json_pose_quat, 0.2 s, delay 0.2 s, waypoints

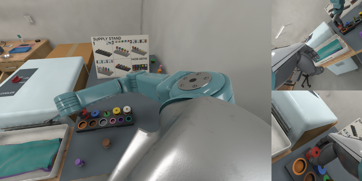R 499 -174 53, 0 0 -100, 83 -55 0, 34, tips 15 22 124, 21 72 125, 4 72 125. L 418 218 147, 20 -14 -97, -80 55 -25, 32, tips 15 -23 124, 21 -70 125, 4 -70 125. Base. Head -59 46. Camera 110 -69 524, 36 -60 -72, -86 -51 0
{"right": {"position": [0.499, -0.174, 0.053], "rotation": [0.002, -0.881, -0.473, 0.001], "gripper": 0.034, "thumb": [0.015, 0.022, 0.124], "index": [0.021, 0.072, 0.125], "middle": [0.004, 0.072, 0.125]}, "left": {"position": [0.418, 0.218, 0.147], "rotation": [0.058, -0.462, 0.878, -0.110], "gripper": 0.032, "thumb": [0.015, -0.023, 0.124], "index": [0.021, -0.070, 0.125], "middle": [0.004, -0.070, 0.125]}, "base": [0.000, 0.000, 0.000], "head": [-1.030, 0.801]}

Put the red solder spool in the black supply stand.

{"right": {"position": [0.499, -0.174, 0.044], "gripper": 0.019, "thumb": [0.016, 0.036, 0.121], "index": [0.021, 0.062, 0.123], "middle": [0.004, 0.068, 0.124]}, "left": {"position": [0.417, 0.218, 0.147], "gripper": 0.031, "index": [0.021, -0.071, 0.125]}, "head": [-1.028, 0.801]}
